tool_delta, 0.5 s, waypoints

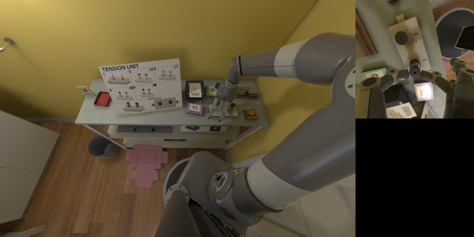R 254 629 407, 0 100 -1, -40 -1 -92, 23, tips 0 -24 158, 30 95 176, 0 22 161, -30 106 172. Camera 713, 0 90 44, 100 0 0

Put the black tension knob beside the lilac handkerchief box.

R499500501500500610500t500500500i500521488m500500499r500512491
